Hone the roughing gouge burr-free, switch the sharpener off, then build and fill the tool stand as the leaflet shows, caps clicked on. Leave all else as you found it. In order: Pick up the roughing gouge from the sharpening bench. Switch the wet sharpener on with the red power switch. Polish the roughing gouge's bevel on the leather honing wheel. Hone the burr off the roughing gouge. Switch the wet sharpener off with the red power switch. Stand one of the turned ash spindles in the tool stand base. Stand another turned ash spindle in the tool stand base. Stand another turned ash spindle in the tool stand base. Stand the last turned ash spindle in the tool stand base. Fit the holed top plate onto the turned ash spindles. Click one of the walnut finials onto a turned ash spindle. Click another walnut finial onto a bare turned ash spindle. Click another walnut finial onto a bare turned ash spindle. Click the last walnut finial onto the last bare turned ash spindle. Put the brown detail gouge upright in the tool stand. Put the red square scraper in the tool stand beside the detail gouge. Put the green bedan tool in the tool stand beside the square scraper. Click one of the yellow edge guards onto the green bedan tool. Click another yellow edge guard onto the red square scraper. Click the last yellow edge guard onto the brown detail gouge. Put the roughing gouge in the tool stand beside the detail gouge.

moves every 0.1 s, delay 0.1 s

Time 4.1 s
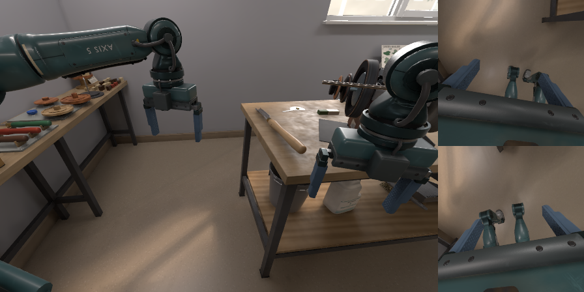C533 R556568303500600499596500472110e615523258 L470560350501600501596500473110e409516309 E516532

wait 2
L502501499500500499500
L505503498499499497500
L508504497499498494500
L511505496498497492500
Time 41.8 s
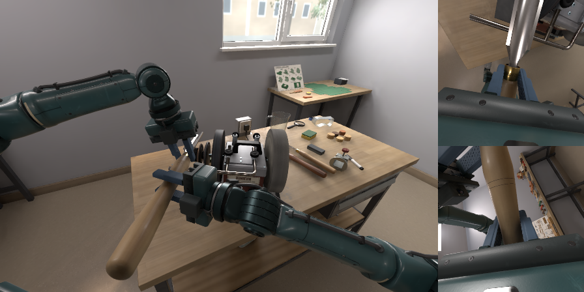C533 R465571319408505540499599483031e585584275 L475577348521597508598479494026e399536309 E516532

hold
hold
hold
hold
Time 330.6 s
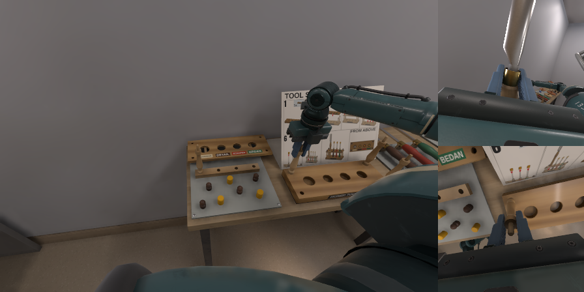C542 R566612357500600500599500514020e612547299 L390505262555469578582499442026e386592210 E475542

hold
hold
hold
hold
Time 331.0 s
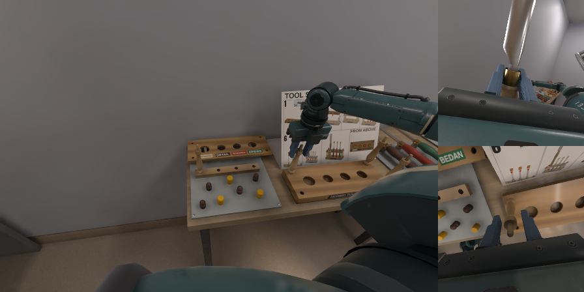C543 R566612357500600500599500514044e612547299 L390505262555469578582499442026e386592210 E475542

R501486500
R501465500
R494458500
R485465499
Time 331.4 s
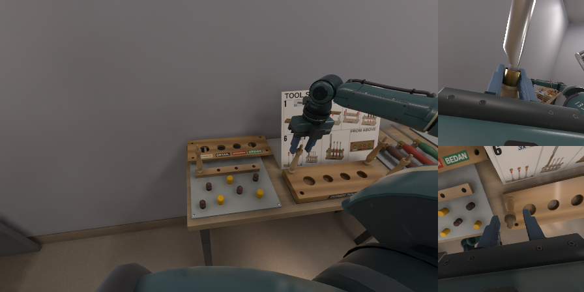C543 R566602357500600500599499514044e613545299 L390505262555469578582499442026e386592210 E475542

R471479500
R458493501
R450501502e474511529
R449503501
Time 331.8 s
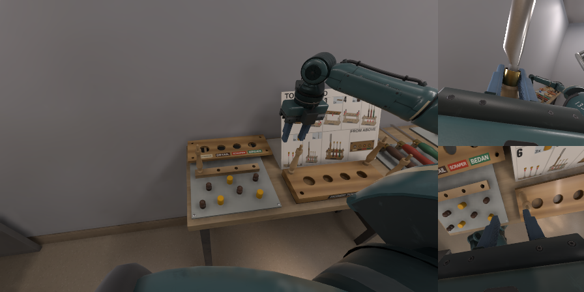C543 R551595357500600500599500514044e604549309 L390505262555469578582499442026e386592210 E475542

R448502501
R449503501
R449503501500500501500
R449502501
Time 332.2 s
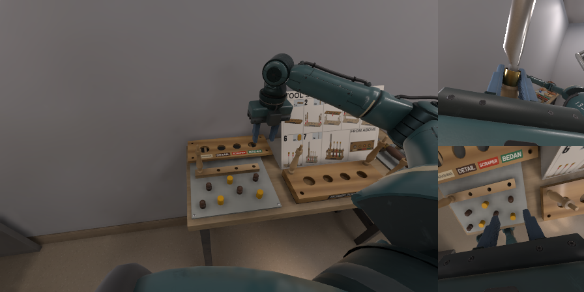C543 R528596358501600500599499514044e589554321 L390505262555469578582499443026e386592210 E475542

R450502501
R449503501e458503518
R449502501e456501516
R449502501e454501513
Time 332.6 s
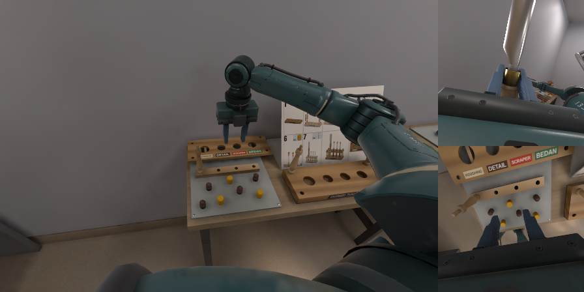C543 R505598358500600500599500514044e570556329 L390505262555469578582499443026e386592210 E475542

R449502501
R449502500
R463502500
R485501500
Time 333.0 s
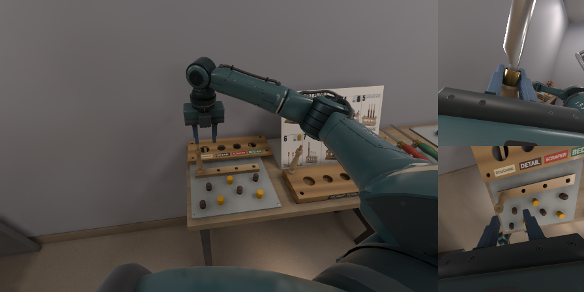C543 R483599359500600500599500514044e550556332 L390505262555469578582499443026e386592210 E475542

hold
hold
R500503500
R500520501
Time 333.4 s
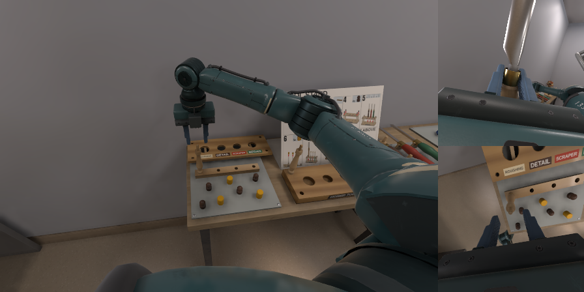C543 R481599359500600500599500514044e550557332 L390505262555469578582499442026e386592210 E475542

R501537502
R502537501
R501528500
R500515500
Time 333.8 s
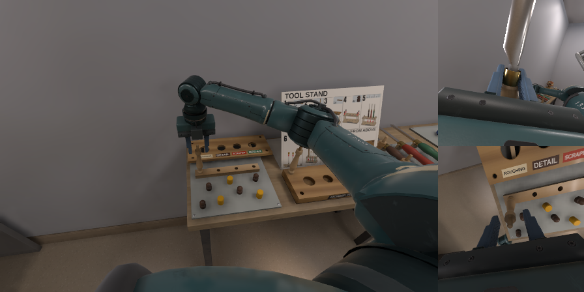C543 R482613359500600500599500514044e551563330 L390505262555469578582499442026e386592210 E475542

hold
hold
R501499500500500500460
R501500500500500500460
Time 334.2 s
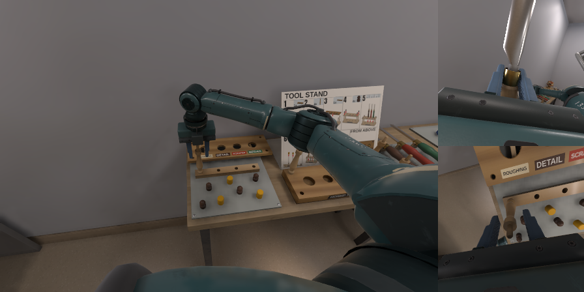C543 R482615359500600500599500514042e551564330 L390505262555469578582499442026e386592210 E475542

R500500500500500500463
hold
hold
hold
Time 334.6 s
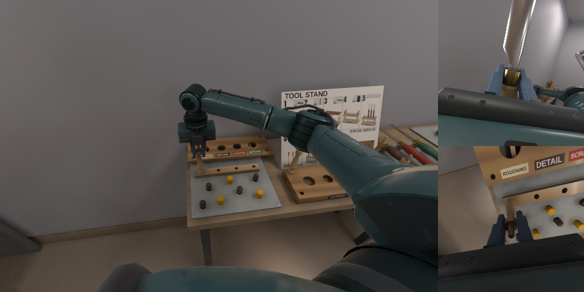C543 R482615359500600500599500514020e551564330 L390505262555469578582499442026e386592210 E475542

R500497500
R500486500
R502474499e502486504
R510473497
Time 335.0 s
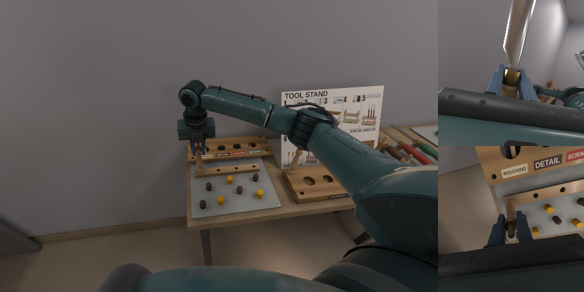C543 R482609359500600500599500514020e551561331 L390505262555469578582499442026e386592210 E475542

R520480495
R534489493
R546495490
R551499488
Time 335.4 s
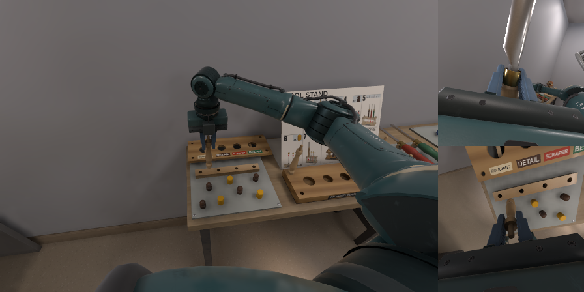C543 R496603356500600501599500514020e566559329 L390505262555469578582499442026e386592210 E475542

R550500488
R550499489
R550499489
R551499488
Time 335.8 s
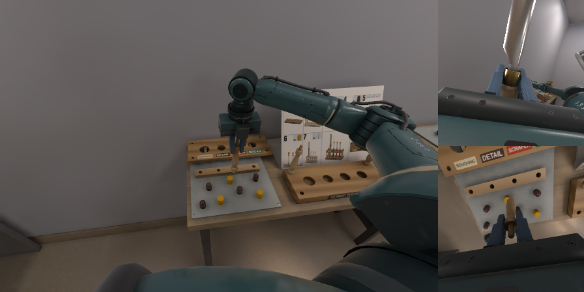C543 R518603351500600501599500514020e587557321 L390505262555469578582499442026e386592210 E475542

R551499488
R550499489
R549499488
R547500487
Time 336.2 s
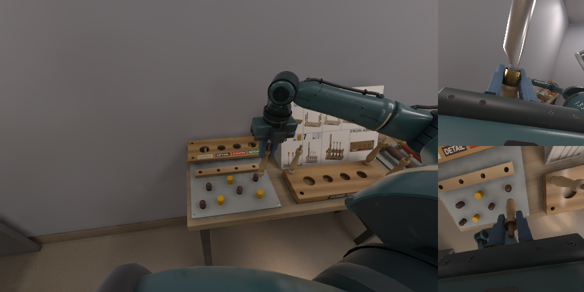C543 R541602345500600500599500514020e605551307 L390505262555469578582499442026e386592210 E475542

R543502486
R536504484
R530506482
R526507481
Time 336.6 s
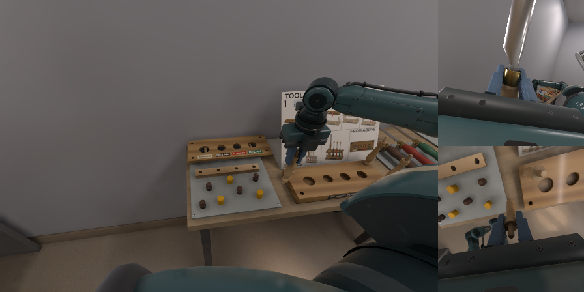C543 R557604338500600500599500514020e616542293 L390505262555469578582499442026e386592210 E475542

R523508482
R514505489
hold
hold
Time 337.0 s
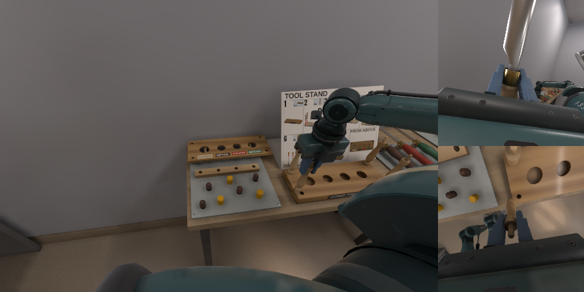C543 R563606333500600500599500514020e620537286 L390505262555469578582499442026e386592210 E475542

R500500500
R501500500
R508501502
R515503504e503499493
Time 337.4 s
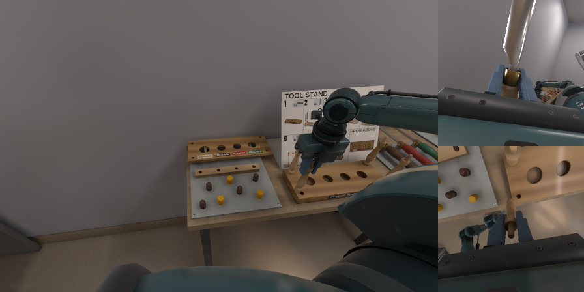C543 R565606334500600500599500515020e620536285 L390505262555469578582499442026e386592210 E475542

R515505504
R511506503
R506504501
hold
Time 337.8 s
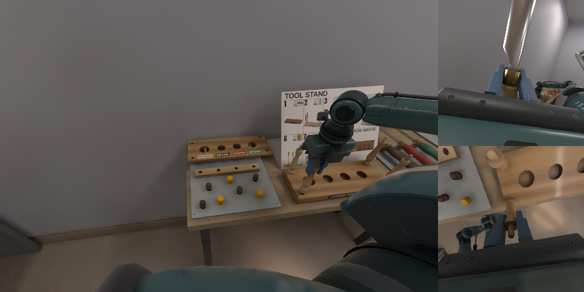C543 R569608335500600500599500514020e621536283 L390505262555469578582499442026e386592210 E475542

hold
hold
R500503500
R500505500
R500506500
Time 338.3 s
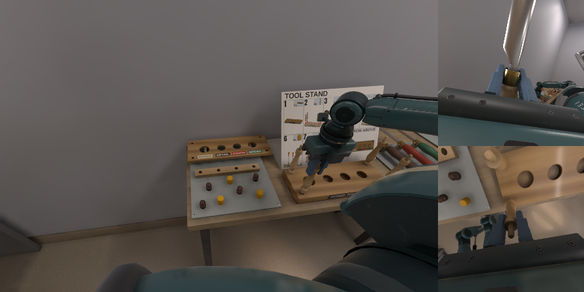C543 R570609335500600500599500514020e621536283 L390505262555469578582499442026e386592210 E475542

R500505500
R500505500
R500506500
R500506500
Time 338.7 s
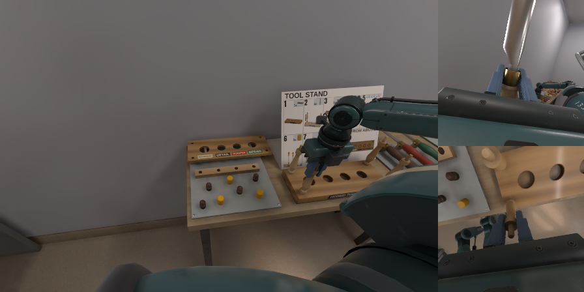C543 R569612335500600500599500514020e620536284 L390505262555469578582499442026e386592210 E475542

R500505500
R501505500
R501504500
R501500500
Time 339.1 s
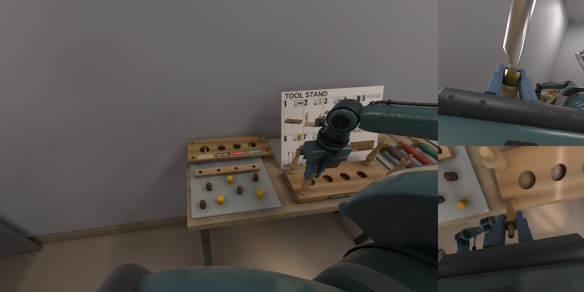C542 R570613335500600500599500514020e620536284 L390505262555469578582499442026e386592210 E475542

hold
hold
hold
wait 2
R500500500500500500524
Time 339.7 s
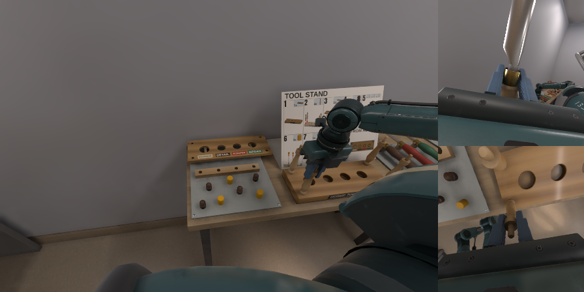C543 R569613335500600500599500514020e620536284 L390505262555469578582499442026e386592210 E475542

hold
hold
hold
hold
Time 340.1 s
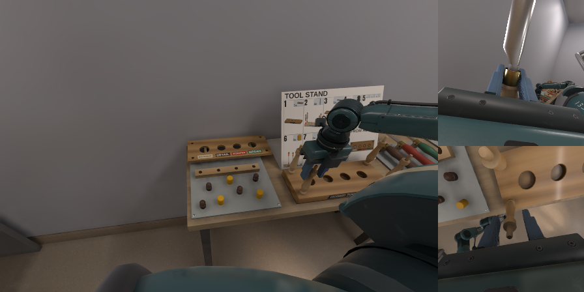C543 R569613335500600500599500514044e620536284 L390505262555469578582499442026e386592210 E475542

hold
R501490500
R501470499
R496459500500500500514
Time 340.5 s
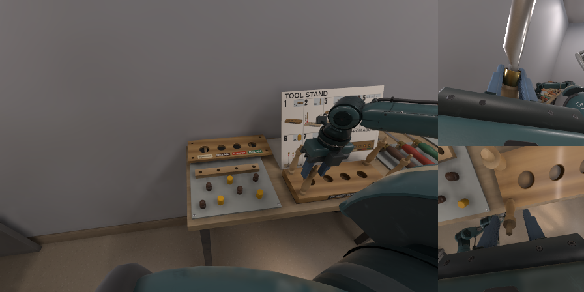C543 R570607335500600500599500514044e621535282 L390505262555469578582499442026e386592210 E475542

R489463503
R478476508
R464492513
R456503516
